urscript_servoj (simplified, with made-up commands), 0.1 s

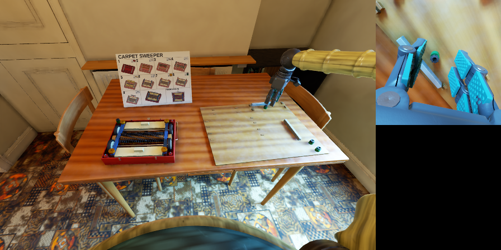R joints 125 59 39 82 -69 -73 -26, 785 -591 854, 1 0 -100, -62 78 0, 47. Torso joints 523. Base. Head -8 44. Camera 131 -13 1374, 71 -10 -70, -15 -99 0
servoj([2.1813, 1.0287, 0.6758, 1.4335, -1.2081, -1.2673, -0.4571])
rq_move(148)
set_torso([0.523])
set_base([0.000, 0.000, 0.0000])
set_head([-0.1482, 0.7761])

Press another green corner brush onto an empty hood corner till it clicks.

servoj([2.1720, 1.0274, 0.6730, 1.4306, -1.2068, -1.2567, -0.4597])
rq_move(170)
